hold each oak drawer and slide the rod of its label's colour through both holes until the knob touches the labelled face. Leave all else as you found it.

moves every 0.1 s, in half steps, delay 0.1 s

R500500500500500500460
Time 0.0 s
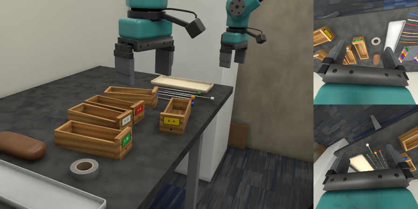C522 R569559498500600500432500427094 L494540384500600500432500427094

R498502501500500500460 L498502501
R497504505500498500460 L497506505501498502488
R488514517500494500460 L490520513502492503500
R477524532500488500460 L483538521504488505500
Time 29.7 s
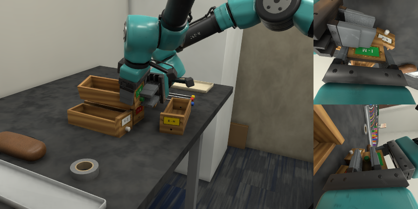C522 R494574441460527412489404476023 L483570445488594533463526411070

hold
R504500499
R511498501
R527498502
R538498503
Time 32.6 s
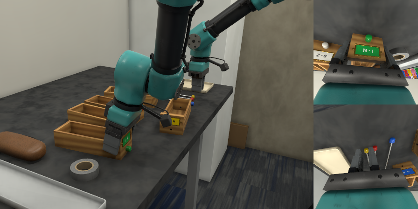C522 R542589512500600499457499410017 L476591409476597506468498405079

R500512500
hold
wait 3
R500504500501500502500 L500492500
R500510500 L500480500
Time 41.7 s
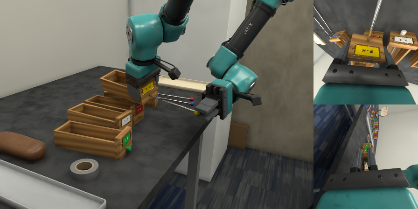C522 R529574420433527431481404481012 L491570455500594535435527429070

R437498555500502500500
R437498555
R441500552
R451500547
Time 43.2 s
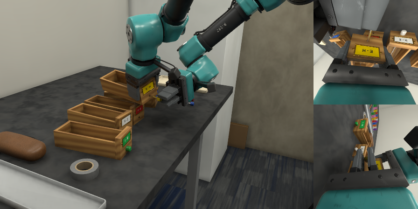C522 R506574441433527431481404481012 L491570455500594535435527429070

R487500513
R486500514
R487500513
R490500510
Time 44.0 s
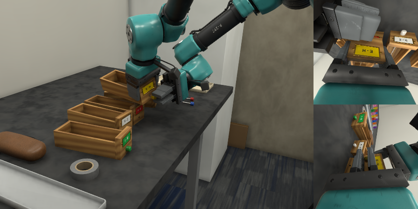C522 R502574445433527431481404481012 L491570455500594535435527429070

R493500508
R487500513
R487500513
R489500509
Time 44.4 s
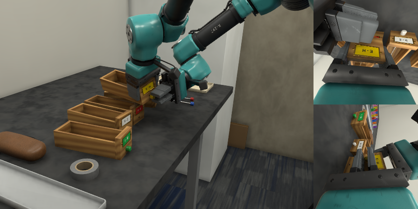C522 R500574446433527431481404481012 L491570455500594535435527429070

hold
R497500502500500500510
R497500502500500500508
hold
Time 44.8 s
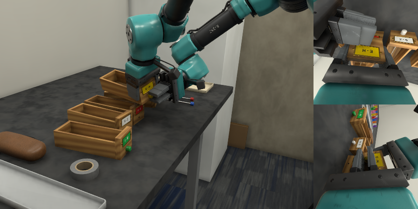C522 R499574447433527431481404481012 L491570455500594535435527429070

hold
R500500500
R504498499
R510498497
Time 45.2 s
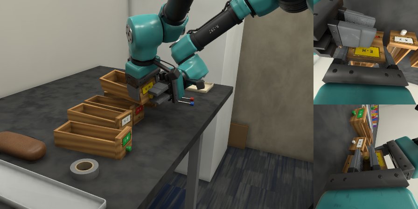C522 R499574447433527431481404481020 L491570455500594535435527429070

R522498493
R535496490
R540496496505498496500
R539500507508496491500 L502498499501502502500
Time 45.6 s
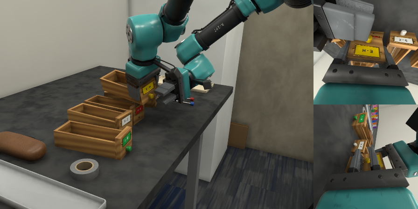C522 R505573446433528431481404480020 L491570455501594535435527429070

R534504524514494486500 L505498496500508503500
R531506542521492481500 L511500494498514504500
R528506552524492478500 L518500491497522505500
R528506554525492477500 L521500488495528507500
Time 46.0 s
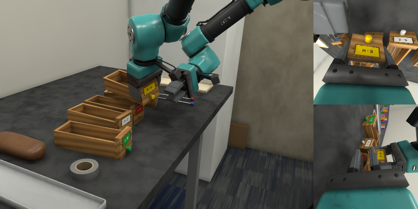C522 R511574451439541432473409470020 L492571454501594534430525433070

R529508556528492478500 L523500487495532507500
R529508556528492478500 L524500486495532507500
R529506556528492478500 L524500486496532508500
R529506556531492478500 L524500486496532508500
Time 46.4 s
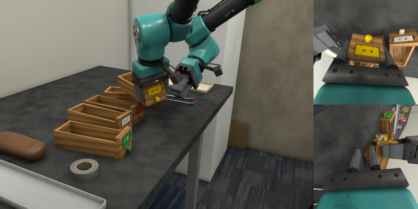C522 R518576463451562438461422451020 L497571451504595530416519450070

R529508556531490478500 L524500486496532508500
R529508556529490479500 L523500487498532507500
R529506559529492479500 L523500487498532507500
R528506557531492481500 L523500487499532508500
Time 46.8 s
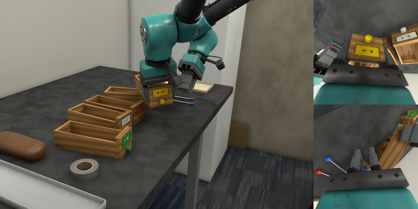C522 R526577477469583453454444432020 L503571447506596526404512475070

R531506558531492481500 L524500486499532508500
R531504558531492481500 L523500487499530508500
R530504560532492482500 L526500487502532509500
R529504559532492482500 L523500487502532509500
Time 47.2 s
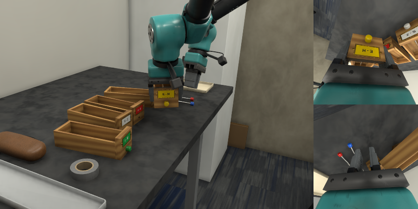C522 R532578489484594471452467419020 L508571444505597524400506499070

R529504559532492482500 L521500488501530507500
R526508556530492484500 L520502489501526507500
R522526547526492487500 L514512492501518504500
R517544535519494492500 L506526495502510503500
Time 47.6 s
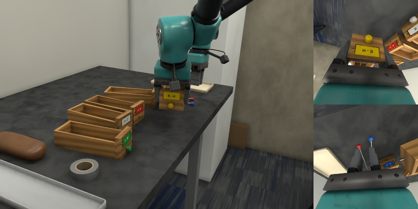C522 R538579500495599490454489412020 L512572442505597523402501519070

R511556520512498496500 L503550498
R503554508506500498500 L502564499
R500538503 L500564500
R500514500 L500552500
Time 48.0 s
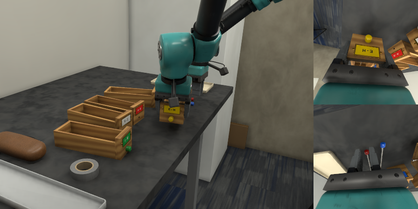C522 R540591505500600499456499410020 L513584441505597523403499523070

L500534500
L500520500
L500510500
L500506500500502500510
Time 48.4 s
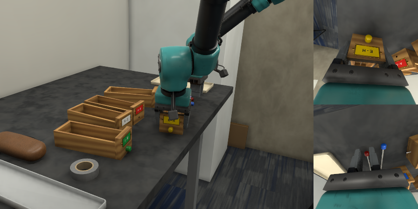C522 R540592505500600500456499410020 L513591441505597524403499523070

L500502500500502500508
hold
hold
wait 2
R500504500 L500494500
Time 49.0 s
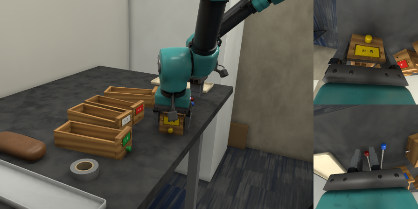C522 R540592505500600500456499410020 L513591441505597523403499524078

R500510500 L500484500
R502518499 L498462501
R502524499500498500500 L498446501
R500522500 L500444500500498500500
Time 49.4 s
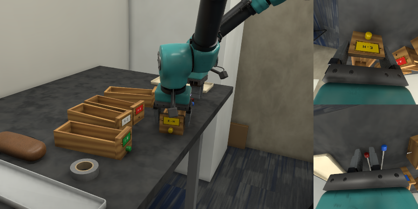C522 R540593505500600499456499410020 L513589441505597523403499524078

R500516500500500500480 L498456501500496500500
R500508500 L489472506500488500500
L479490512499476498500
L465498520500458500500
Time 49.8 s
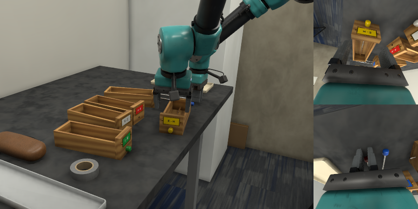C522 R540597505500600499457499410013 L513578442504597524402499521078

L454500526500442500500
L447502530500434500500
L445502531500432500500
L444500532500432500500
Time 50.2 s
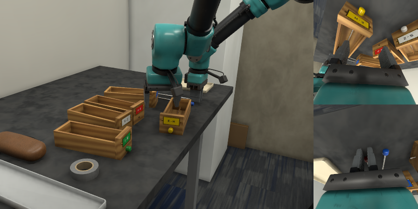C522 R540597505500600500457499410012 L503577447495597523402499480078

L445500531500432500500
L444500529501430502500
L446500528501432502500
L453500525500442500500
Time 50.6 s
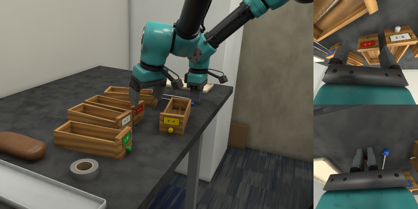C522 R540597505500600500457499410012 L491577454484597517426499433078

L462500520498452501500
L476500514500468503500
L488500507501484502500
hold
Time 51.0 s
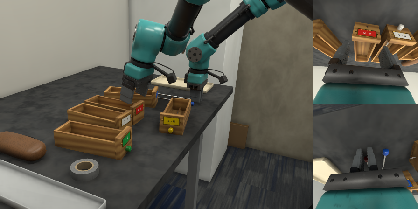C522 R540597505500600500457499410012 L483577458479597510453499412078

hold
hold
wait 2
R500496500 L501506502
R500486500 L501516502499500498500
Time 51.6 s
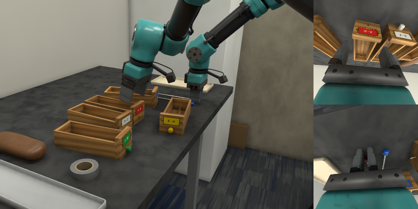C522 R540597505500600500457499410012 L482577459478597510457499410078

R499460498 L502534499500502497500
R501438494498500501500 L502548499
R504428479491500505500 L500552500
R506434459482500507500 L501546502
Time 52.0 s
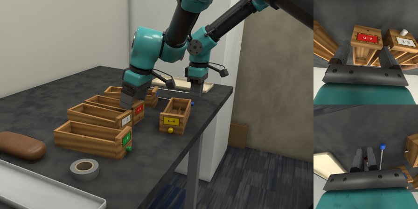C522 R540591505500600499457499410012 L482582459479597510456499410078

R507452441476500512500 L500530500
R507474428470500514500 L500514500500500500460
R509488421467500516500 L500506500500500500460
R509494418465502517500 L500502500500500500460
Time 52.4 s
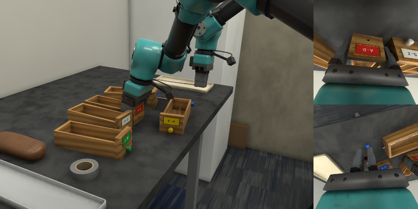C522 R542579493492598483458481411012 L482590459479597510456499410074

R512496419464502516500 L500500500500500500490
R510498420466500515500 L500500500500500500490
R509496421467500516500 L500500500500500500490
R510496420465500517500 L500496500
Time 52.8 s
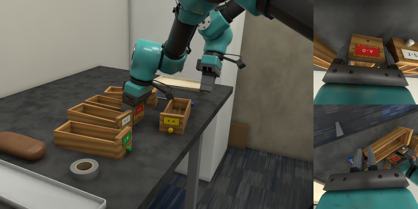C522 R544578475480589460461455420012 L482591459479597510456500410070

R512496422465500517500 L500482500
R510496423467500516500 L500462500
R510496420465500517500 L500438500
R512494422465500517500 L498422501
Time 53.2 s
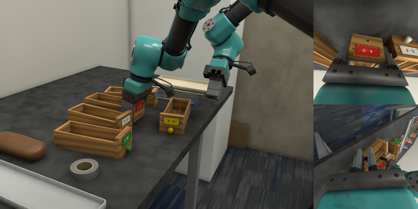C522 R546577458470574440468433434012 L482587459479597510456500410070

R510494423465502517500 L500426500
R511494424467502516500 L503442498504500499500
R513494423467500516500 L506466495512500496500
R513494426467500516500 L509486493518500491500
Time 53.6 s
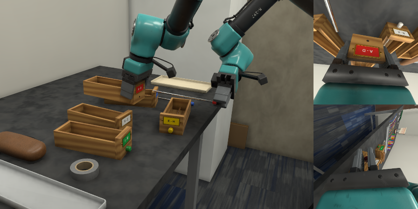C522 R548575441461552424477415453012 L483572459480597511456501410070

R510496433468500515500 L510496490524498488500
R506496447474500513500 L514498489525498490500
R496498470483500508500 L513498490521500491500
R488500492492500503500 L508498494515500493500
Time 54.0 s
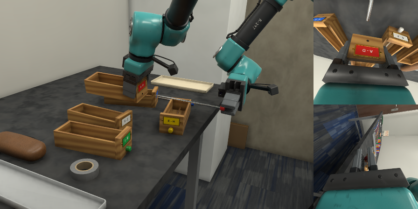C522 R550574426456531415487405473012 L485570457487595527457519412070

R478500505 L502500496
R473500511 L500500500503500500500
R477500510 L500500500
R487500506
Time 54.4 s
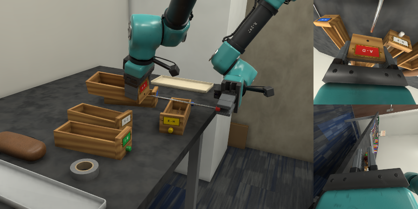C522 R546574426456527414488404476012 L486570456490594533458526413070

R494500502
hold
hold
hold
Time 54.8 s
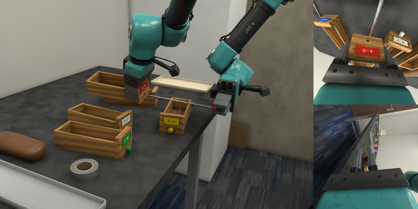C522 R544574427456527415488404476012 L486570456490594533458526413070

hold
R497500505
R490500510
R489500509
R490500503
R490500503
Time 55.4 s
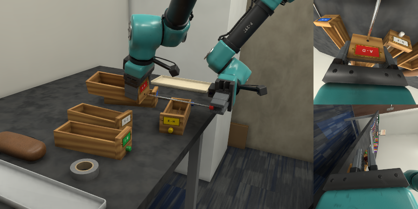C522 R543574429456527415488404476012 L486570456490594533458526413070

R489500506
R492500503
hold
hold
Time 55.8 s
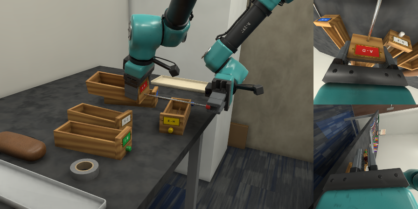C522 R541574430456527414488404476012 L486570456490594533458526413070

hold
R486500508
R471500515
R453500522
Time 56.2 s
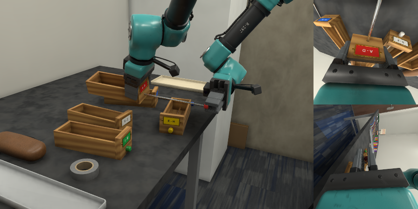C522 R538574431456527414488404476012 L486570456490594533458526413070

R440498527
R427500533
R423500535
R423500535
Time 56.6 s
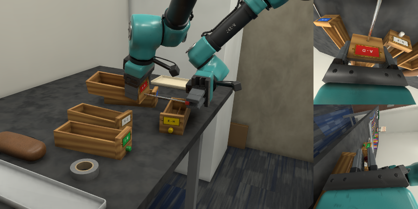C522 R525574437456527414488404476012 L486570456490594533458526413070

R429498533
R437500530
R446500525
R461500518
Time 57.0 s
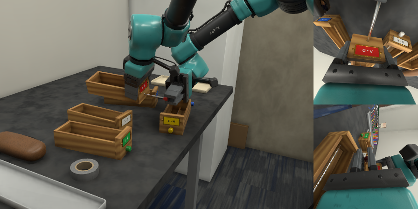C522 R510574445456527414488404476012 L486570456490594533458526413070

R473500511
R483500508
R491500505
hold
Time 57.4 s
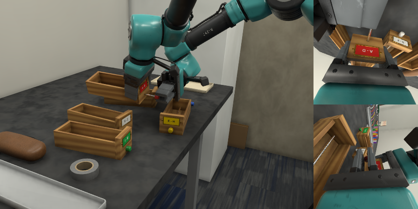C522 R505574447456527414488404476012 L486570456490594533458526413070

hold
hold
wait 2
R492500503
R485498507500502500500
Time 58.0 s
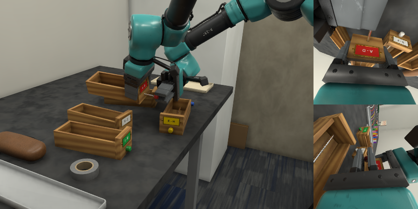C522 R504574447456527415488404476012 L486570456490594533458526413070

R482498507
R483500508
R485500507
R488500504
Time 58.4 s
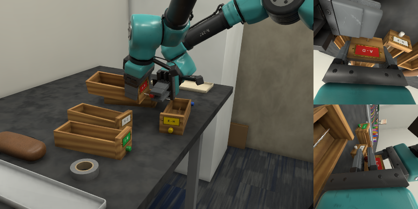C522 R501574449455527415488404476012 L486570456490594533458526413070

R492500503
hold
R500500500
hold
hold
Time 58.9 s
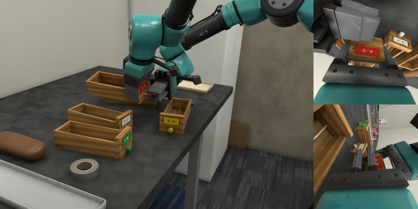C522 R499574450455527415488404476012 L486570456490594533458526413070

R492500503
R485500507
R483500508
R487500506
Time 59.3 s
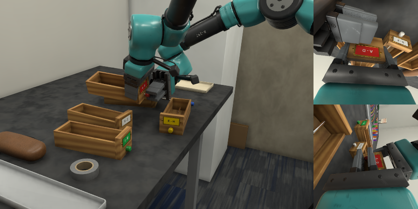C522 R497574450455527415488404476012 L486570456490594533458526413070

R492500503
R497500502500500500510
R497500502500500500508
hold
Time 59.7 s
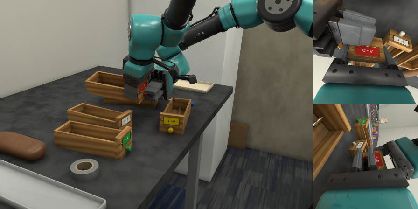C522 R496574451455527415488404476017 L486570456490594533458526413070

hold
R500500500
R504500499
R512498498
R526498500
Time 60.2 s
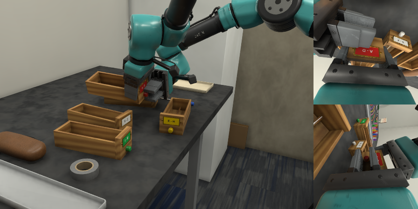C522 R496574451455527415488404476020 L486570456490594533458526413070

R538496500
R545496505505500496500
R543500512512500493500 L498500501498500501500
R537504524520500489500 L495500504491500505500
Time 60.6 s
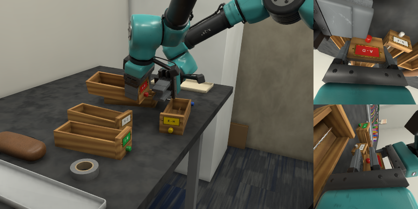C522 R503573451455528415487404475020 L486570456490594533458526413070

R532506533527500486500 L491502507485500510500
R530508538532500482500 L487502510479500512500
R531508539532500482500 L486504511474500513500
R532508541533500484500 L487506510477500513500
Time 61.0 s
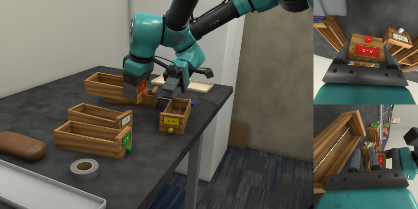C522 R511575458459548422478412458020 L484571457485596523457514411070

R532508541535500483500 L489512509483500511500
R531506539533500481500 L494530505489500506500
R531506539533500481500 L498552504
R531506539535500483500 L500564500
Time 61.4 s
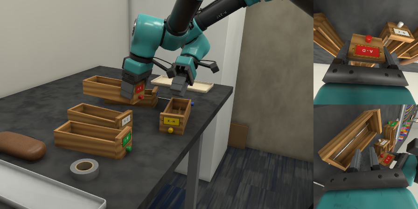C522 R518576466466568435468426440020 L482573459478597510456500410070

R534506542535500483500 L502566499
R534508542532500482500 L500550500
R532506543533500481500 L500534500
R531504542535500483500 L500516500
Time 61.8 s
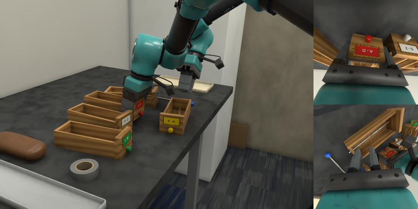C522 R526578476477587456459451423020 L482588459478597509456499410070

R534504542535500483500 L500510500
R534504542533502481500
R534506542532502482500 L500502500500500500510
R530514538532500485500 L500502500498500501508
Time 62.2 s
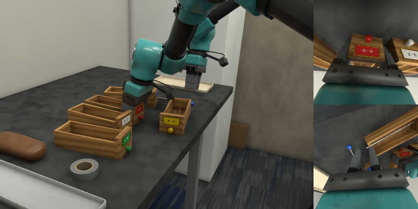C522 R533578485490597479454477414020 L482591459478597509456499410070

R526528533527500486500
R516546520518500491500
R509558511509500495500
R504548505
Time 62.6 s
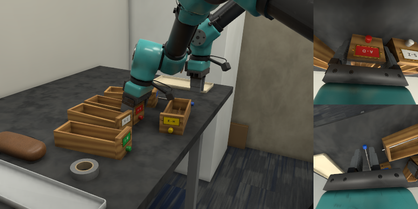C522 R538583492499600497453496412020 L482591459478597509456498410078

R501530502
R500512500
R500504500
hold
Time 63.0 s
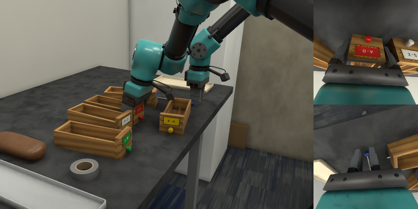C522 R539591493500600499453499412020 L482591459478597509456498410078

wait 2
R500504500 L500492500
R500510500 L500482500
R500520500502500499500 L500460500
R500526500 L498444501
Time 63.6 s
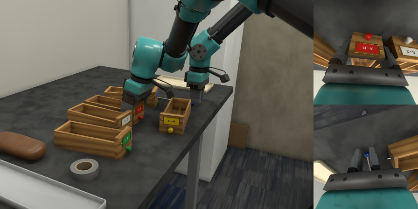C522 R539593493500600499453499412020 L482588459478597509456498410078

R500522500 L498444501
R500514500501500502480 L501458504500498500504
R500508500 L498474517500492500500
R500502500500500500500 L496492534500486500500
